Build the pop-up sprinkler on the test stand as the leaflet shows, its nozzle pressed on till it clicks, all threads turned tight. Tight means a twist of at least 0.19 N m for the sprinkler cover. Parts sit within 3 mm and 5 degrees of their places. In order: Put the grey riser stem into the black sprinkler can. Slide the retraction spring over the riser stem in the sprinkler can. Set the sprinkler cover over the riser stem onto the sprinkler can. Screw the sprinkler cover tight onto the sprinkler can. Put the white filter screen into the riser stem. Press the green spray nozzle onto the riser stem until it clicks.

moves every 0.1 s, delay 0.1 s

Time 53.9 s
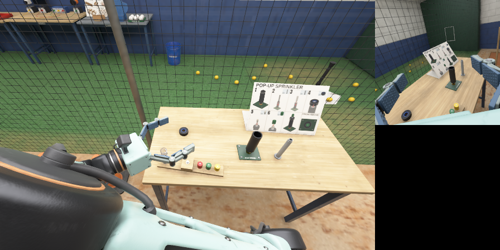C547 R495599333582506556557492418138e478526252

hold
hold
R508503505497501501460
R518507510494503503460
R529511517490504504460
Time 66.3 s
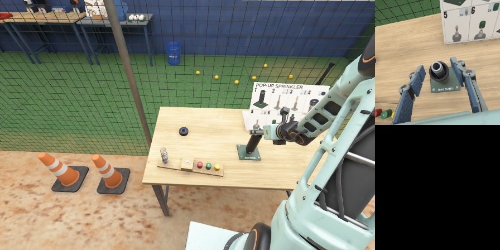C547 R589650373496577564600499506061e566518295

R501490494499500500500
R499481489
R493471485500497500500
R482467487500494500500
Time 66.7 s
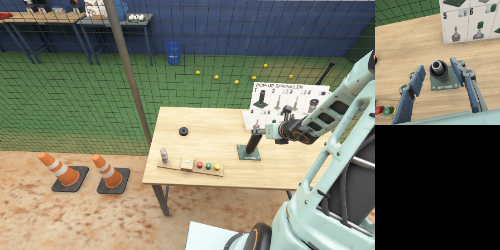C547 R589643370496577563600499507061e563512286

R467470492499491500500
R456477497499489500500
R450483498500488500500
R449489497500488500500
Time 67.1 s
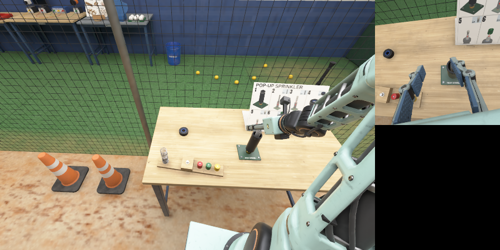C547 R574631367488578562598499521061e554506276

R448493497499488500500
R448496496499488501500
R447499495500488501500
R448502494500488500500
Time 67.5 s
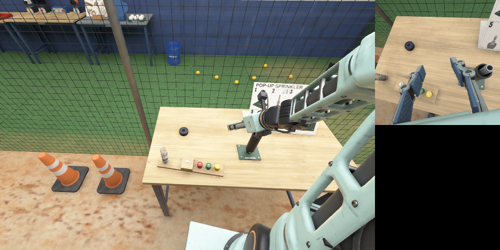C547 R551628365477578558593499538061e548505272

R447505494500488500500
R448507493500488501500
R449511491499488501500
R451513491499488500500
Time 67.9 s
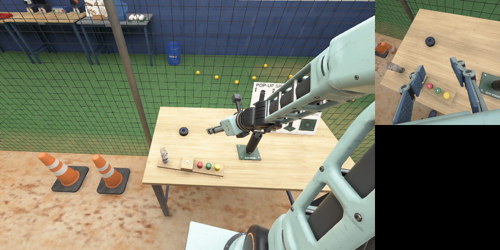C547 R528631363467578553585499553061e545505274

R451516490500488500500
R451518489500489500500
R453520489499489500500
R454523489499488501500
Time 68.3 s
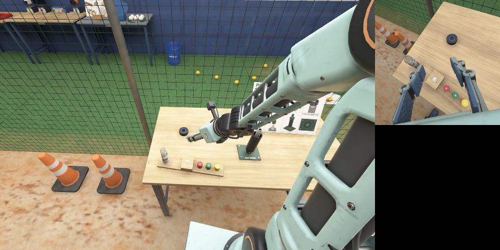C547 R506638358459579546574499567061e543508282

R456525489500488501500
R459526490500489500500
R463527492500490500500
R470525495500491500500
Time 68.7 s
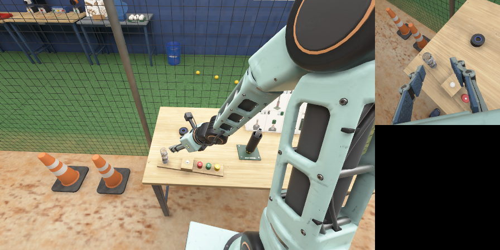C547 R487649354452579538561500579061e536514297

R480518498500493500500
R488512500500496500500
hold
R499501500
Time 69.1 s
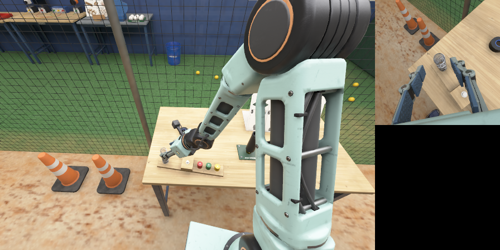C547 R479657353449579533554500584061e532519303

hold
hold
R496505506
R492510512
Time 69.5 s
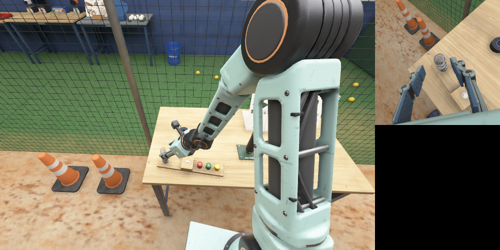C547 R479657354449579534554500584061e532519304

R490514513
R489516510
R491514506
R494509504
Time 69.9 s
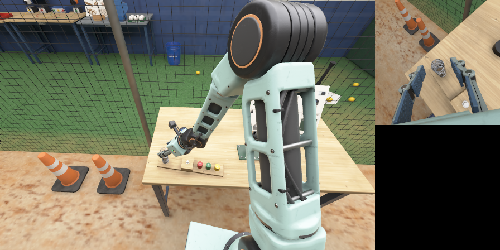C547 R475663358449579533554500584061e528525310

R497503502
hold
R500500500
hold
R500500500500500501467
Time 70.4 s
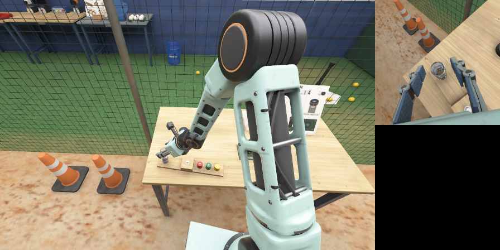C547 R474665359449579534554500584061e527526311

R500501500
R500502500
hold
hold
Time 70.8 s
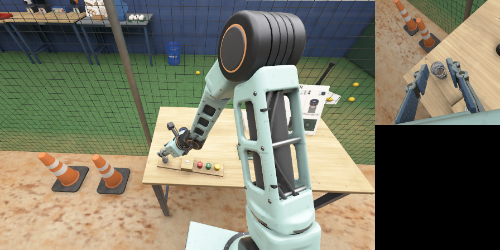C547 R473665359448579534554500584033e527526312

hold
R500493500
R500483500500500499494
R500471499
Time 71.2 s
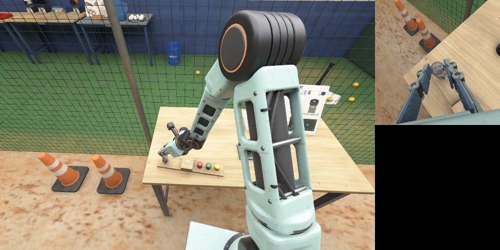C547 R474663359448579534554500584033e528524309

R502464499500500500500
R514462503500504500500
R528463507500508501500
R538469509500510501500e531483472
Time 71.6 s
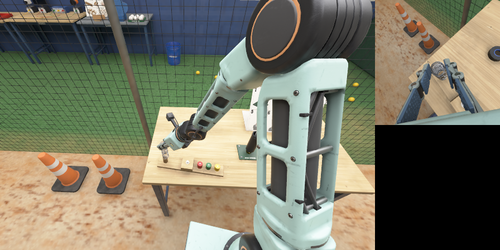C547 R477647360450579536558499581032e538514296

R543476510500511500500
R546479512500511500500
R545480511500511500500
R546480512500511500500
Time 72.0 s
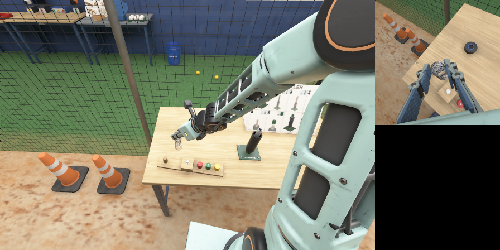C547 R496637364456579544571500571032e547509285

R546481511500511500500
R546482511500511500500
R547483511500512500500
R549483511500512500500
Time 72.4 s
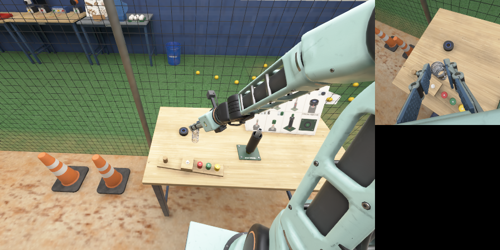C547 R517628369464579550581500558032e548506276

R548483511500511500500
R547484511500511500500
R548484511500511499500
R548485510500511499500
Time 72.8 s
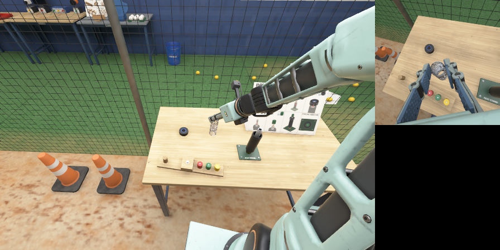C547 R538621373473579555590501543032e548505271

R548485510501512500500
R548486510501512500500
R549487509500511500500
R549489508500511500500
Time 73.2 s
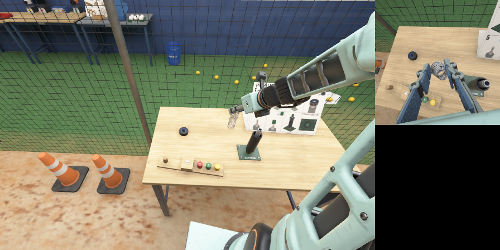C547 R560615377483579559596500527032e550505271

R549490507500511500500
R546493505500510499500
R540498502500509499500
R530503499501507500500
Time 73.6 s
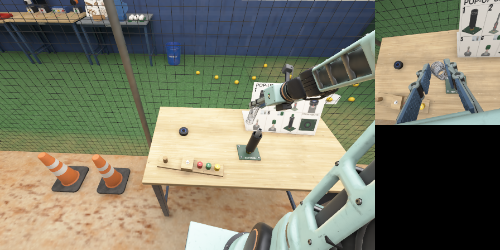C547 R581612380493579560599500512032e553506273

R518506496501505500500
R508505496500503499500
hold
hold
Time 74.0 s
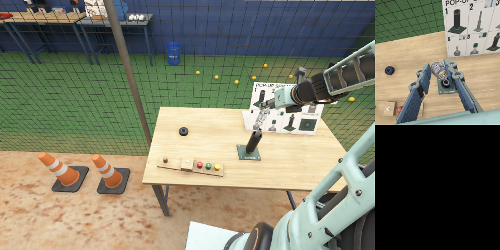C547 R588614378497579561600500506032e554506273

hold
R502501493
R504503486500500501500
R504503487
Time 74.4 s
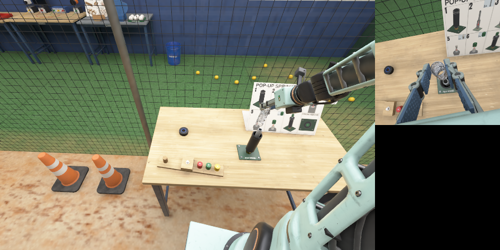C547 R588614376497579561600500506032e554505272

R503504492
R501508497499500500500
R500512499
R500516500
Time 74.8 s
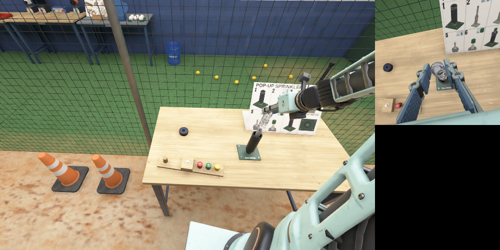C547 R589617373496579561600501506032e555506273

R500519499
R500524500
R501528500
R500531500e522510512
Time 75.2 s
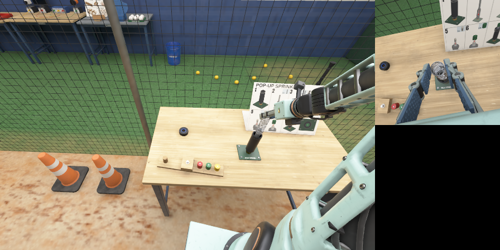C547 R589626373496579561600501506032e561508277

R501531499e525511511
R501530499
R500529500
R500527500
